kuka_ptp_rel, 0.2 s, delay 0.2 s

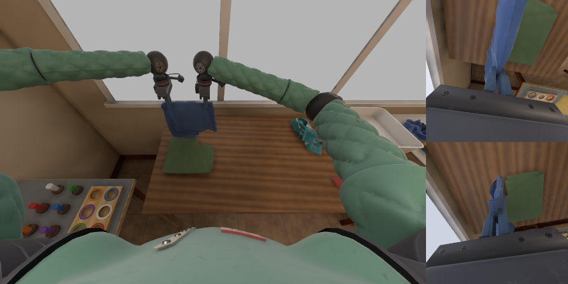R joints 72 23 -74 100 74 -101 -17, 751 42 317, 1 0 -100, -100 0 -1, 7. L joints 97 49 -105 108 91 -78 -32, 750 232 316, -1 -1 -100, -100 0 1, 7. Torso joints 842. Base. Head 0 52. Camera 142 5 793, 61 0 -80, 0 -100 0

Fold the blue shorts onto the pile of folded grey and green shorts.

R: PTP_REL {A1 0.01, A2 -0.06, A3 -0.02, A4 -0.02, A5 -0.01, A6 -0.02, A7 0.04}
R: GRIP(4.1)
L: PTP_REL {A1 -0.01, A2 0.06, A3 0.00, A4 0.02, A5 0.00, A6 0.02, A7 -0.04}
L: GRIP(4.4)
